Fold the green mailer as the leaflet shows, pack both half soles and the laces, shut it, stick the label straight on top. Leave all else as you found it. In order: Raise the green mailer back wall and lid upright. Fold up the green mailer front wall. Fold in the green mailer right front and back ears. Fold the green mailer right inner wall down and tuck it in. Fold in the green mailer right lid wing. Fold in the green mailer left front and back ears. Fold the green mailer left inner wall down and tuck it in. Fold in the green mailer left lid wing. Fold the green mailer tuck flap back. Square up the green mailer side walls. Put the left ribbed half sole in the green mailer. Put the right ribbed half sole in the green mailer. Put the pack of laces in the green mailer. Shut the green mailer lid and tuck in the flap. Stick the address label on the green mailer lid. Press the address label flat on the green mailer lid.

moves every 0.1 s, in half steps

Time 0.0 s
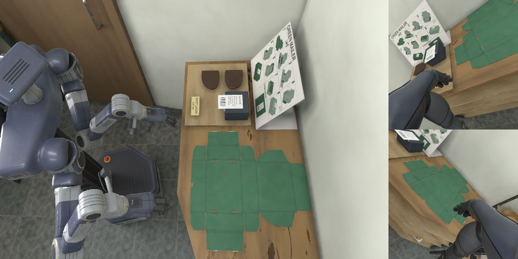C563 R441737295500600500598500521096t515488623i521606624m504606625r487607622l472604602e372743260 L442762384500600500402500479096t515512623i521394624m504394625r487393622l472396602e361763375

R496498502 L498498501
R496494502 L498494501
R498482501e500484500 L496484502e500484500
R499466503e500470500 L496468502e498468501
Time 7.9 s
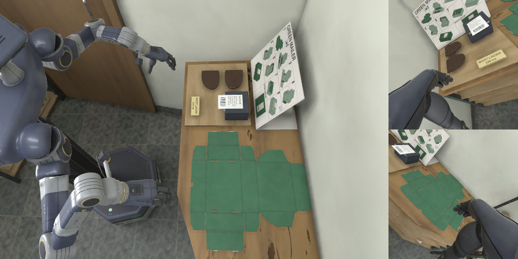C563 R448718302496600502598504519096t515488623i521606624m504606625r487607622l472604602e379718262 L440751457493600499403493479096t515512623i521394624m504394625r487393622l472396602e363726501

R563572592501506506500
R559580609498504505500
R548582621497500503500
R534580625496498502500
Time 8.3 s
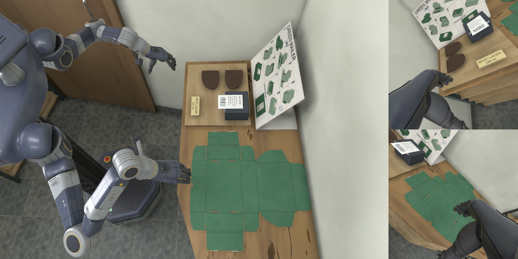C563 R461735325490600501598509516096t515488623i521606624m504606625r487607622l472604602e396723269 L440751457493600499403493479096t515512623i521394624m504394625r487393622l472396602e363726501

R519572621497496497500e567522548
R506562608497494495500e553514544
R498546585498494496500e540512534
R493530556500496496500e525510526
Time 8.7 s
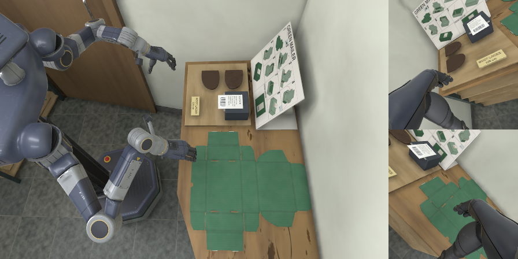C563 R464749348492600499598509520096t515488623i521606624m504606625r487607622l472604602e409726279 L440751457493600499403493479096t515512623i521394624m504394625r487393622l472396602e363726501

R495514527
hold
R497498499500498500500
hold
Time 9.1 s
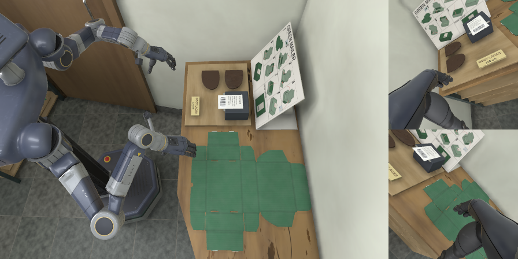C563 R463751352493600498598507521096t515488623i521606624m504606625r487607622l472604602e410727280 L440751457493600499403493479096t515512623i521394624m504394625r487393622l472396602e363726501

hold
B500497499
B501489497
R498500496 B502477495
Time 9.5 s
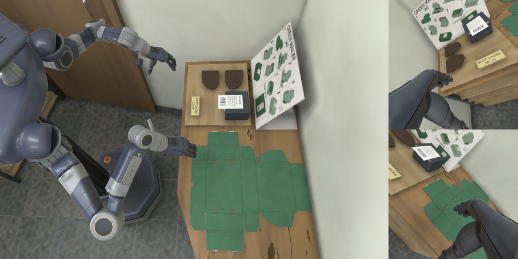C563 R463751350493600498598507521096t515488623i521606624m504606625r487607622l472604602e410727278 L441751455493600498402493479096t515512623i521394624m504394625r487393622l472396602e364726499

B502465493
B502456490
B503448488
B504443487
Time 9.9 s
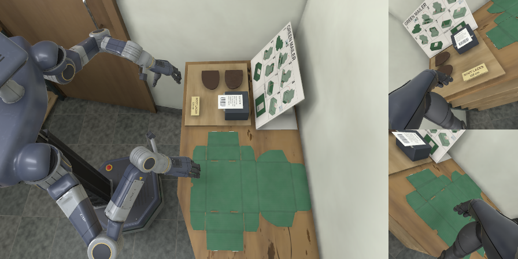C563 R468751327493600499598507518096t515488623i521606624m504606625r487607622l472604602e412727257 L448751433493600499402493482096t515512623i521394624m504394625r487393622l472396602e373726480

B503441487
B503441487
B503442487
B503447488
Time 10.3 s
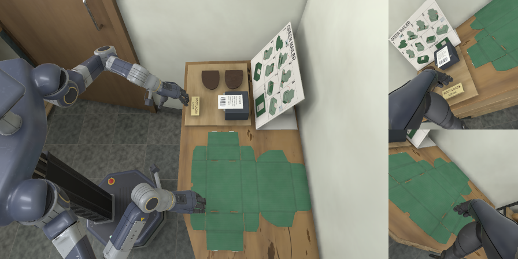C563 R472751296493600499599507514096t515488623i521606624m504606625r487607622l472604602e414727229 L457751403493600499401493486096t515512623i521394624m504394625r487393622l472396602e383726453

B503454489
B502464491
B501474494
B501486497
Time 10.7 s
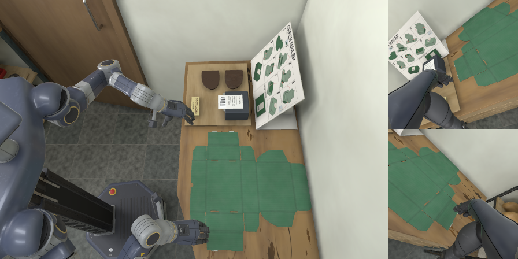C563 R475751275493600500599507511096t515488623i521606624m504606625r487607622l472604602e414727210 L462750382493600500401493489096t515512623i521394624m504394625r487393622l472396602e390726435

hold
hold
hold
hold
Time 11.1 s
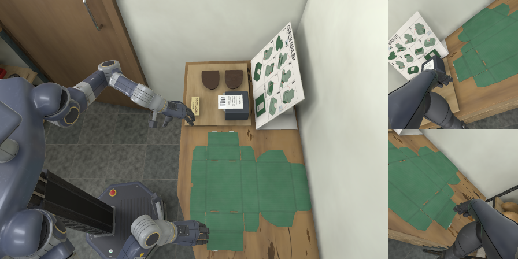C563 R474751276493600499599507511096t515488623i521606624m504606625r487607622l472604602e414727209 L462751383493600499401493489096t515512623i521394624m504394625r487393622l472396602e390726434

hold
hold
hold
hold
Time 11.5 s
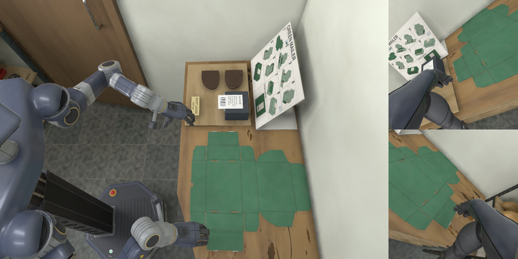C563 R475751275493600499599507511096t515488623i521606624m504606625r487607622l472604602e414727209 L463751382493600500401493489096t515512623i521394624m504394625r487393622l472396602e391726434

E501500
E516504
E545510
E578517
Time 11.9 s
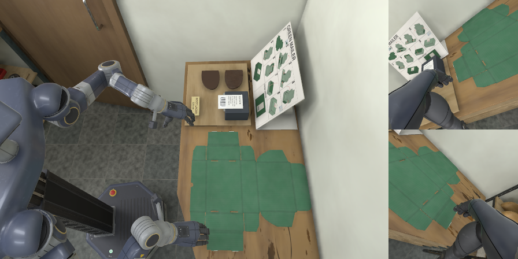C563 R474751275493600499599507511096t515488623i521606624m504606625r487607622l472604602e414727209 L463751382493600500401493489096t515512623i521394624m504394625r487393622l472396602e390726434

E602522
E610524
E598521
E569515
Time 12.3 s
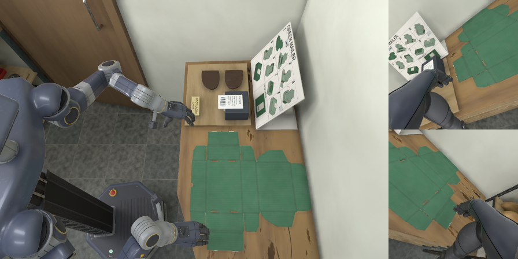C563 R475751275493600499599507511096t515488623i521606624m504606625r487607622l472604602e414727209 L463751382493600500401493489096t515512623i521394624m504394625r487393622l472396602e390726434

hold
hold
hold
hold
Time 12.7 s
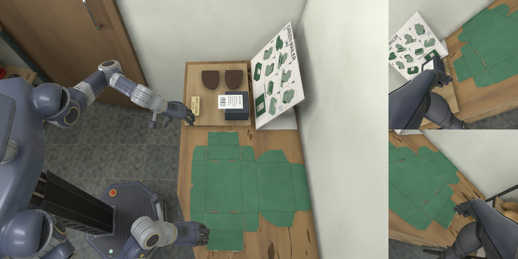C563 R474751275493600499599507511096t515488623i521606624m504606625r487607622l472604602e414727209 L463751382493600500401493489096t515512623i521394624m504394625r487393622l472396602e390726434

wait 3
Lt500501499i500498499
Lt500508497i500491496m500495498r500498499
Lt499515492i500484491m500490494r500492495l499495497
Lt501520487i500479485m500482487r500485490l499489492
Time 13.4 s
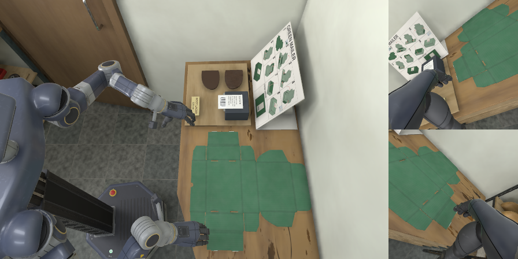C563 R474751275493600499599507511096t515488623i521606624m504606625r487607622l472604602e414727209 L463751382493600500401493489096t515520620i521388622m504389623r487390620l472395602e390726434

Lt501517487i500484488m500482486r500483488l498483485
Lt499509491i500490490
Lt499504495i500495494m500493494r500492494
Lm500497498r500494495l500496495
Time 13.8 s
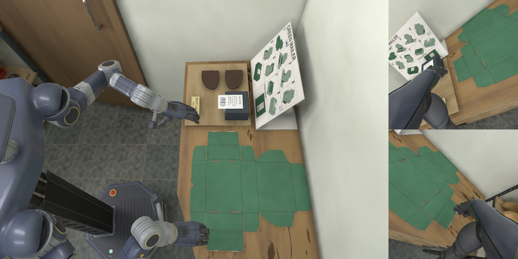C563 R474751275493600499599507511096t515488623i521606624m504606625r487607622l472604602e414727209 L463751382493600500401493489096t515536607i521371608m504371609r487373608l470379588e390726434

Ll499496495
Rt500499500i500502499
Rt500492497i500509496m500505498r500502499
Rt499485492i500515492m500513492r500508495l499505497
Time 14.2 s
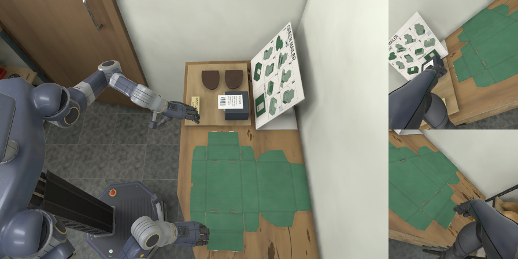C563 R475751275493600499599507511096t515486622i521607624m504607625r487607621l472604602e414727209 L463751382493600500401493489096t515536606i521370607m504369608r487369604l470376585e390726434

Rt500480487i500521486m500516489r500517489l499511492
Rt501484486i500518485m500515488r500519487l498517485
Rt501491491r500512491
Rm500508493r500507494
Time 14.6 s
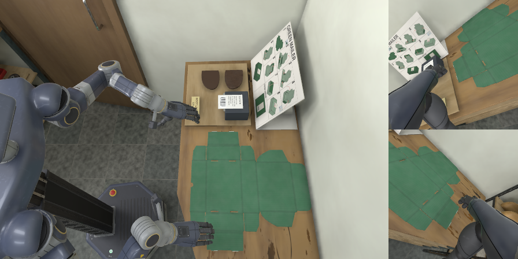C563 R474751275493600499599507511096t515465608i521628609m504626612r487626609l470620590e414727209 L463751382493600500401493489096t515537606i521370607m504369608r487369604l469376585e390726434

Rm500505496r500504496l500504495
Rm500503498l499504495 Lt500499501i500501501m500501501r500501501l501500500
R502502498500502500500 L510500499500502500500t500498501r500502502
R510506499500504502500 L530504497500504502500t500495504i500503502m500502501r500504504l501502502
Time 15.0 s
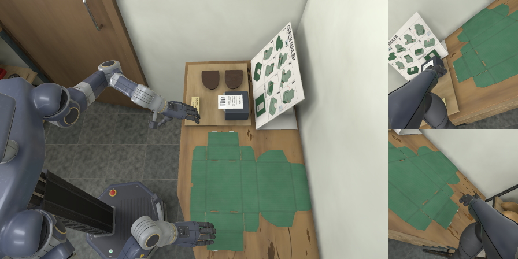C563 R475751275493600499599507510096t516464607i521629607m504630608r487630605l470623586e414727209 L464751382493600500401493490096t515536607i521371607m504370609r487370605l470377585e391726434

R524512499500506502500 L555510494500506502500t500496504i500504504m500505504r500505504l501502503
R536520498500508504500t500501501i500499501m500499501r500500501l501500500 L579516491500508502500m500505504r500504503l501502503
R542530499500508504500t500502502r500498502 L590524490500508504500t500498502i500503503m500505504r500505504l501503503e559486472
R544534499500508502500t500505504i500497502m500498501 L589532492500508504500t500497503i500505504m500505504r500505504l501504504e558486468
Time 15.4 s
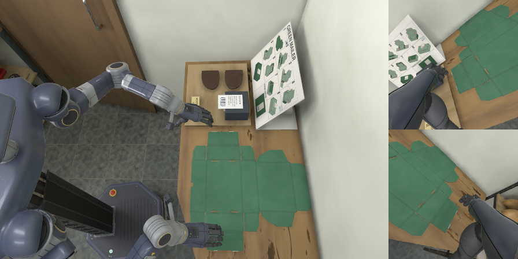C563 R482756275490599499599510505096t515465607i521629608m504630609r487630605l470623586e418728212 L480755380490599500401490495096t515531611i521375611m504376613r487375610l471381590e402724429

R545538497500508502500t500502501i500499500m500499500 L585536493500508502500t500494505i500505504m500504504r500505504l501505504e552494465
R547542497500508502500t500504503i500498502m500498501r500498502l500499502 L581538493500506500500t500496502i500505504m500505504r500505504l500503503e551496461
R549544497500506502500t500499499i500502499m500501500 L577542492500506500500t500493505i500505504m500505504r500505504l500504503
R551548497500504502500t500504503i500499501m500499501r500497503l501498503 L575548494500506500500t500492505i500506504m500506504r500506504l499503502
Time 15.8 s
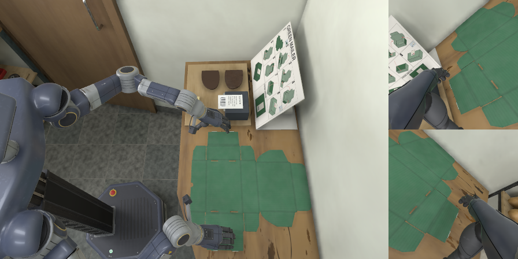C563 R493766274487599500599513500096t516468610i521627609m504628609r487628608l470622587e422729217 L499763379487599500401487501096t515526615i521381616m504382618r487382615l472387596e413722421

R551552497500504500500t500500501i500497503m500497503 L571552496500504500500i500506504m500505504r500506504l500505503
R553554498500504500500t500502501i500498501m500499500r500498501e521506526 L569552497500504500500t500496502i500506504m500506503r500506503l500504503
R553554498t500510506i500494504m500496502e523502527 L561554497t500495502i500505503m500506503r500506503l500505504
R549552497500502498500t500501500i500499500m500500501e521506530 L551554497t500494503i500506503m500506503r500505503
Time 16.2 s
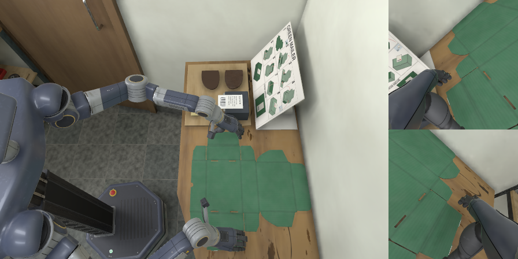C563 R506778273485599500599515497096t516472612i521624611m504626611r487625610l471619590e427731223 L514775378485599500401485504096t515517620i521389621m504389623r488390620l472393600e423723409

R534550500t500505503i500496502m500498501e513510526 L534552500500500498500i500506503m500505503
R518544500t500495497i500501500m500499501 L518546500i500502501m500500501r500502501
R506540501t500499500i500500501m500499500 L506542501t500493502i500505502m500503501
R502536500t500506504i500497502m500498501 L500538500t500499500i500501500m500501500
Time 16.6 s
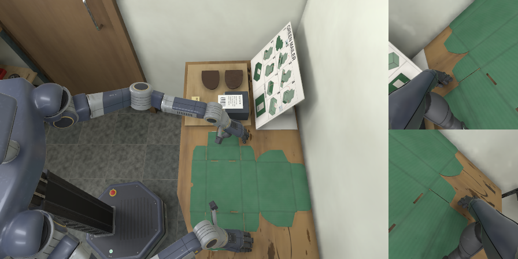C563 R511789273486599500599514497096t515472613i521623612m504624612r487625609l471619590e428734227 L520786378485599500401485504096t515512623i521394624m504392625r488393622l472395602e426725401

R500526502t500497499i500501500m500500501 L498528500
R496520500t500499499i500499500 Li500499500
R498518500t500503502i500497502m500498503
Rt500497498i500501499m501499502 L498522502
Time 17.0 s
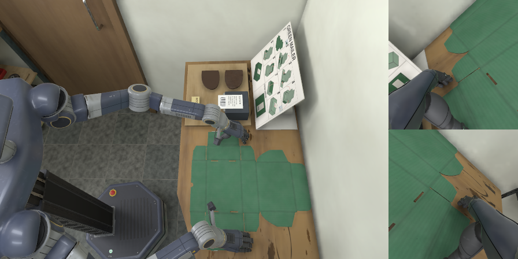C563 R512790273490599500599510497096t515473614i521622613m504625611r487625609l471619590e427735228 L521787377490599500401490504096t515512623i521394624m504394624r488393622l472395602e426726401

Ri500503499m501499503 Lm500499502
R498516500 Lm500498502
Lm500497502
Rm501500503
Ri500499500 Lm501496502
hold
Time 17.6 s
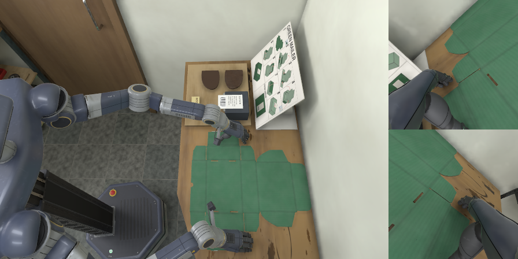C563 R512790273491600500600509496096t516470612i521624612m504624613r487625609l471619590e427735228 L521787377491600500401491504096t515512623i521394624m504396625r488393622l472395602e426726401

Lm501495501
Rm501500503
Lm500494501
Rm501501503
Lm500494500
Rm501501502 Lm500493500
Rm501501501
hold
Lm500493499
Lm500492499
Rm501501501
hold
Rm501501500
Lm500492499
hold
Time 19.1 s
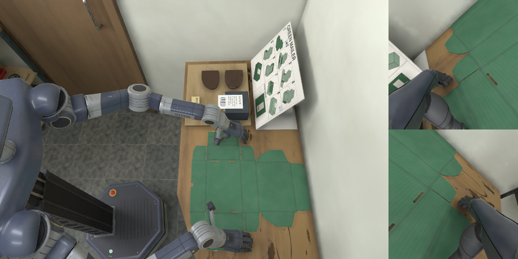C563 R512790273491600500600509496096t516470612i521624612m504625613r487625609l471620590e427735227 L521787378490600501401490504096t515512623i521394624m504395625r488393622l472395602e426727401

Lm500491499
hold
hold
hold
Rm501500502 Lm500491500
hold
Lm500490500
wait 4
Rm501500503 Lm500489499
hold
hold
Lm500489498
hold
hold
R487510511 L484514500
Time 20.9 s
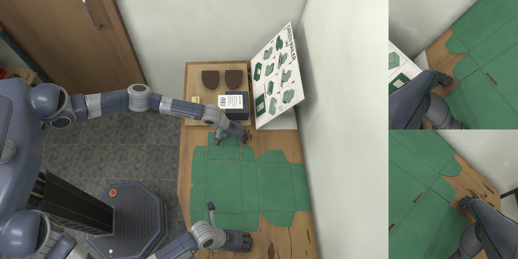C563 R512790273491600500600509496096t516470612i521624612m504624614r487625609l471620590e427735227 L520787378490600501401490504096t515512623i521394624m504393625r488393622l472395602e426727401

R470502521m501500501 L468506501
R455500521 L451502503e474506537
R444498514501498508500m502494502 L433502503499498508500m501501501e465510544
R436498511501496506500m502493503 L421500503499496506500m501508502
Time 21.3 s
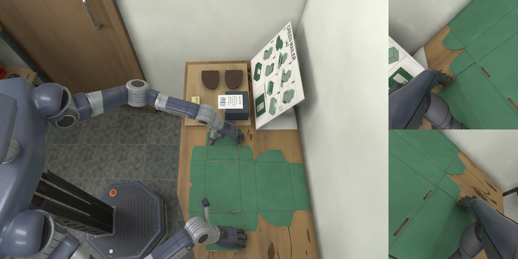C563 R504790277488599500599512497096t516470612i521624612m504628613r487625609l471620590e424737225 L512787378488599501401488503096t515512623i521394624m504380622r488393622l472395602e419729410

R439500507502494504500m501493503e476508483 L417500505500494504500m500510503
R445502504500492504500e478506483 L419502505500494504500m500509503
R449502505500492504500m500495501e477508485 L421504503500492504500m500508502
R451504505502492504500e475510487 L423504504500492504500i501501500m500508501
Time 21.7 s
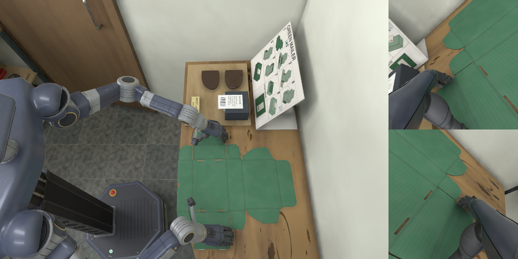C563 R492789278488599499599512502096t516470612i521624612m505624614r487625609l471620590e417740221 L495787379488599500401488498096t515512623i521394624m504388625r488393622l472395602e407735419

R451504503500492504500e475508487 L423504506499492506500m500509501
R451502503500490504500m499496501 L423504506499492506500m500508501
R457502503500490504500 L427506506500492504500i500499500
R468502502 L443506504500492504500i499500500
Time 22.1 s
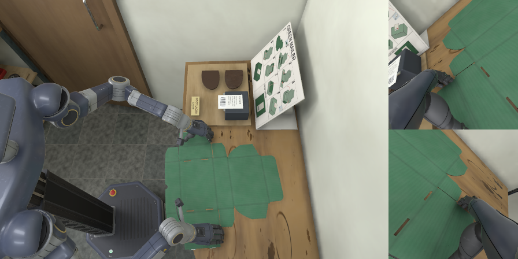C563 R483789279488599498599513509096t515470612i521624612m504623613r487625609l471620590e411742218 L479787380488599499401488492096t515512623i522395624m505393625r488393622l472395602e394740423

R476502501500496502500 L459504504i500499500m499505501
L478504502
Rm500498502
R496502500
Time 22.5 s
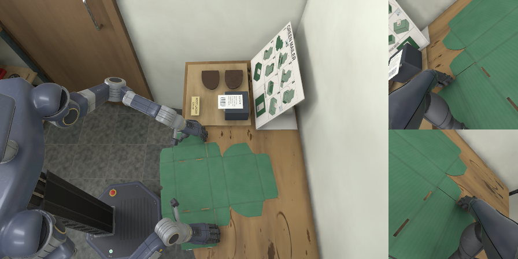C563 R480789279488599498599512510096t516470612i521624612m504623614r487625609l471620590e409743217 L475787380487599498401487490096t515512623i521394624m504394625r488393622l472395602e391742424

hold
Rm500499501
Lm500503501
hold
L494506501500498502500
hold
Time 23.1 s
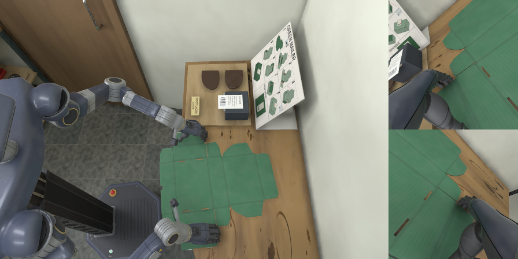C563 R480789279488599498599512511096t516470612i521624612m504624614r487625609l471620590e409743217 L474787380488599498401488490096t515512623i522394624m505394625r488393622l472395602e390742424

Rm500499501
Lm499503501
hold
hold
Rm500500501
hold
Lm499503501
hold
Lm498503501
Rm501500500
hold
hold
hold
hold
hold
Lm499502501
hold
hold
Rm500500501
hold
hold
hold
hold
Rm500501500
hold
Lm500502501
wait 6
Lm499502500
hold
hold
hold
Rm500499500
Li499501500
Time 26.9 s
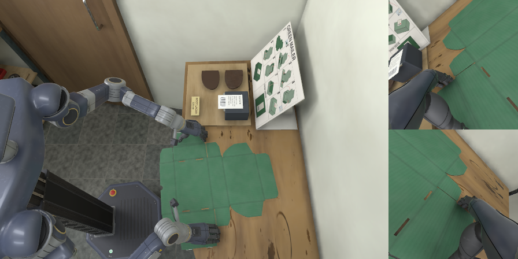C563 R480789279488599498599512510096t516470612i521624612m504625613r487625609l471620590e409743217 L474787380488599498401488490096t515512623i522394624m504394625r488393622l472395602e390742424

hold
Rm500500501 Lm498502501
hold
hold
hold
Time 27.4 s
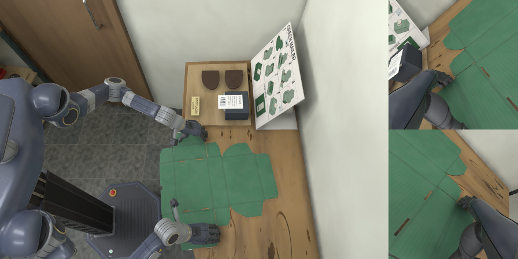C563 R480789279488599498599512510096t516470612i521624612m504625613r487625609l471620590e409743217 L474787380488599498401488490096t515512623i521394624m504394625r488393622l472395602e390742424

R504482500 L504484502m499502501e517482506
R512464501 L510466503
R526460503502500502500 L506466499502502500500m501500500
R538468502506502501500 L495478491504506498500m501498499
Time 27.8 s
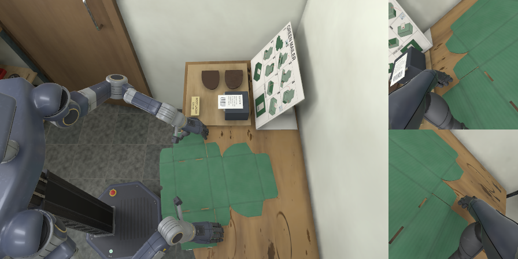C563 R485783279486599499598514510096t515470612i521624612m504625614r487625609l471620590e413740217 L476781380487599499401487491096t515512623i521395624m503395626r488393622l472395602e393738425

R554474500515504496500e523484507 L483486476505518492500
R564478499523506492500e517490506 L474490465509528489500
R561482499525508493500 L470492463511530487500
R551486497525510493500 L468496462510530485500
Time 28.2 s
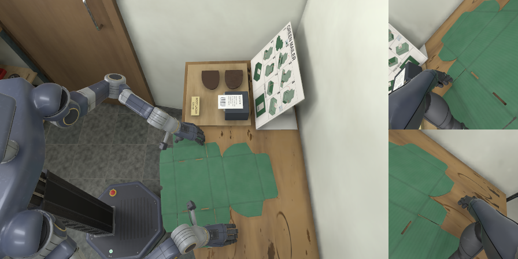C563 R498779280491598516599508507096t515469612i521624612m504625614r487625609l471620590e417738219 L471779373497600508401496510096t515512623i521395624m504394625r488393622l472395602e391739426

R545490497525510493500 L470496463510532485500
R541492496523508492500 L470496464512532485500
R538494498523508492500 L472498465511532487500e489494509
R536496498525508493500 L472500465509532487500e491492509
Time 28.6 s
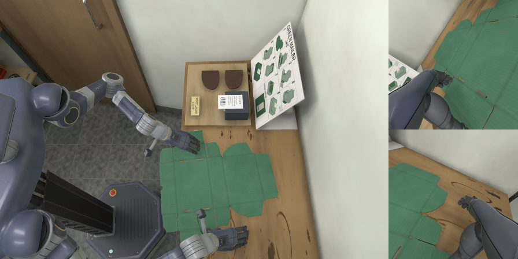C563 R508777280497594534600503502096t515469612i521624612m504625614r487625609l471620590e417740221 L465779365511598516406505535096t515512623i521395624m504393625r488393622l472395602e387739428

R534496498523508492500 L473500467510532485500e489494509
R534496498523508492500 L473498467510530485500e491494509
R532496498523508492500 L471498469511530487500e493492507
R530498497523508492500 L471500467511532487500e493492507
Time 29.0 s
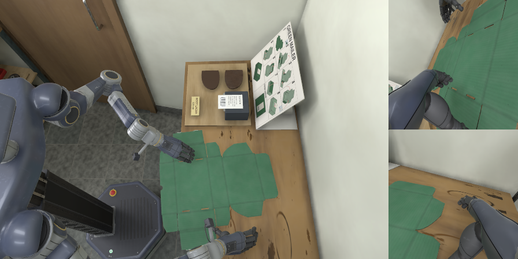C563 R516776280504586551600498496096t515469612i521624612m504625614r487625609l471620590e416743223 L460778358526594520418511557096t515512623i521395624m504393625r488393622l472395602e385737430

R530498497523508492500 L473500467510532485500e495490508
R530498497523508492500 L473500469510532485500
R530498499523508492500 L473500467509532487500
R530498499523508492500 L473500467509530487500
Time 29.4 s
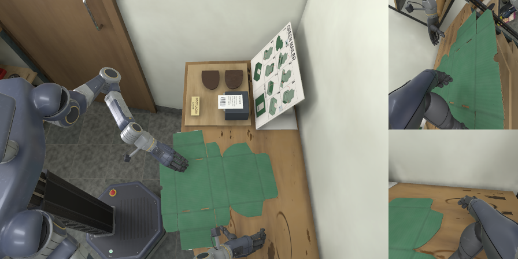C563 R524775280512575565599494489096t515469612i521624612m504625614r487625609l471620590e417745227 L455778350541589519437513576096t515512623i521395624m504393625r488393622l472395602e384735432

R530500499525508495500 L473500467512530485500
R530500499525510495500 L473500467512532485500
R530500499523510492500 L471500467509532487500
R530500499523508492500 L471502467509532487500
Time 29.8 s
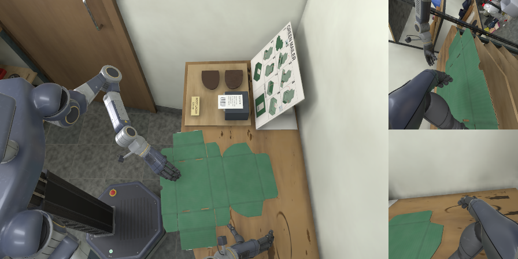C563 R532775280519561577598492481096t515470612i521624612m504625614r487625609l471620590e419748232 L450778343555582514458512590096t515512623i521395624m504393625r488393622l472395602e385733432

R530500499523508492500 L474500465512532485500
R530500501523508492500 L474500463512532485500
R532502501525508495500 L476500463509530487500
R532504501523508494500 L478504465507528487500
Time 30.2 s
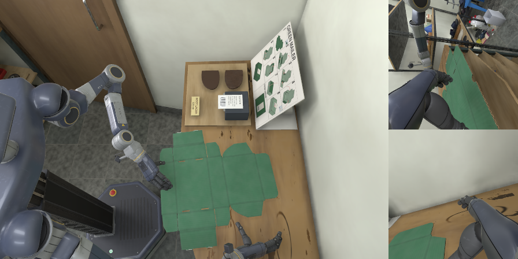C563 R540775281526545585596492474096t515469612i521624612m504625614r487625609l471620590e423749240 L445778334566575506482507598096t515512623i521395624m504393625r488393622l472395602e389731432

R528508503517508494500 L480520466507522489500
R523514507513506495500 L482536466507516493500
R517512506508504497500 L487542474502510496500
R507508507 L493542487500506498500
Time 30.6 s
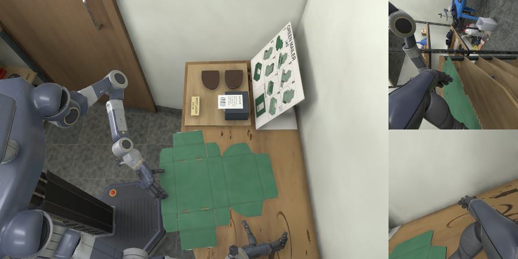C563 R545778282531537588595491470096t515470612i521624612m504625614r487625609l471620590e428746248 L443786328570571502493504600096t515512623i521395624m504393625r488393622l472395602e391736428

R502502504 L496540498
R500500502 L496534500500500500500
R499498506 L498530500
R498500514 L498528502t503500500i501500500
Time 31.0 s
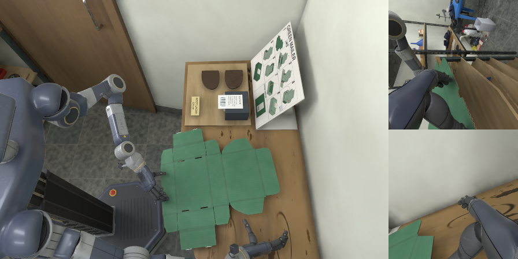C563 R546778283531537588595491470096t515470612i521624612m504625614r487625609l471620590e430746249 L442793327571571501494504600096t514512623i520394624m504393625r488393622l472395602e387741426

R499500532 L498516502
R498500552
R498500556 L498500500
R497500546 Li502501500
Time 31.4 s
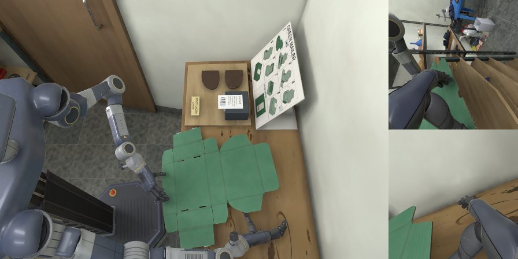C563 R546779294531537588595491470096t515469612i521624612m504625614r487625609l471620590e430747253 L442795327570571501494504600096t515512622i520394624m504393625r488393622l472395602e386742426

R497498526
Li501502501
Lt501499500i501504501
Lt501498500i501505502
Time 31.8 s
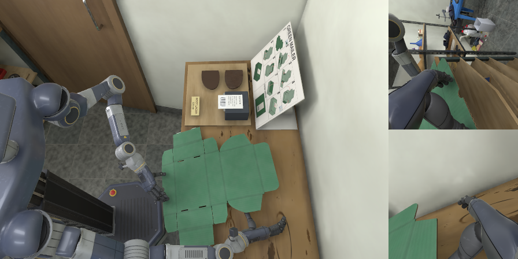C563 R546779296531537588595491470096t515469612i521624612m504625614r487625609l471620590e429747254 L442795327570571501494505600096t516512622i521395624m504393625r488393622l472395602e386742426

hold
Lt499500500i500504501
R496496500 Lt499501501i500504501
Li500505501
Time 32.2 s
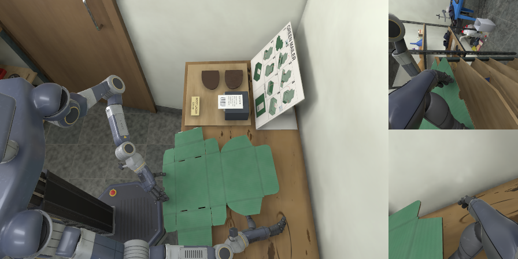C563 R546779296531537588595491470096t515469612i521624612m504625614r487625609l471620590e429747254 L442795327570571501494505600096t515512623i522398625m504393625r488393622l472395602e386742426

R496496500 Lt500501500
Li499505501
Li499505501
Li499505501
